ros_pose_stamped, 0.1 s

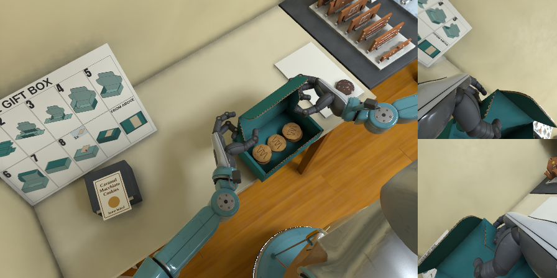R 461 -88 161, 35 94 -3, 93 -35 -8, 42, tips 15 9 117, 16 87 118, 6 44 74. L 466 55 159, 27 -96 -3, -96 -27 8, 41, tips 15 -9 117, 15 -85 118, 6 -43 73. Base. Camera 161 284 900, 38 -16 -91, -50 -86 -6
right_pose: {position: {x: 0.4613, y: -0.0878, z: 0.1609}, orientation: {x: -0.606, y: -0.386, z: -0.554, w: 0.421}}
right_gripper: {position: 0.0418}
right_thumb: {thumb_x: 0.0149, thumb_y: 0.0087, thumb_z: 0.1168}
right_index: {index_x: 0.0155, index_y: 0.0873, index_z: 0.1176}
right_middle: {middle_x: 0.0059, middle_y: 0.0437, middle_z: 0.0740}
left_pose: {position: {x: 0.4662, y: 0.0551, z: 0.1590}, orientation: {x: 0.590, y: -0.408, z: 0.538, w: 0.444}}
left_gripper: {position: 0.0406}
left_thumb: {thumb_x: 0.0151, thumb_y: -0.0087, thumb_z: 0.1171}
left_index: {index_x: 0.0149, index_y: -0.0852, index_z: 0.1181}
left_middle: {middle_x: 0.0063, middle_y: -0.0433, middle_z: 0.0733}
base: {forward: 0.0000, left: 0.0000, turn_left: 0.000}

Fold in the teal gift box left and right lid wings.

right_pose: {position: {x: 0.4610, y: -0.0858, z: 0.1609}, orientation: {x: -0.604, y: -0.386, z: -0.554, w: 0.423}}
right_gripper: {position: 0.0392}
right_index: {index_x: 0.0151, index_y: 0.0816, index_z: 0.1175}
right_middle: {middle_x: 0.0058, middle_y: 0.0436, middle_z: 0.0743}
left_pose: {position: {x: 0.4663, y: 0.0531, z: 0.1601}, orientation: {x: 0.590, y: -0.407, z: 0.539, w: 0.444}}
left_gripper: {position: 0.0427}
left_thumb: {thumb_x: 0.0151, thumb_y: -0.0067, thumb_z: 0.1191}
left_index: {index_x: 0.0148, index_y: -0.0882, index_z: 0.1221}
left_middle: {middle_x: 0.0053, middle_y: -0.0433, middle_z: 0.0763}
base: {forward: 0.0000, left: 0.0001, turn_left: 0.000}
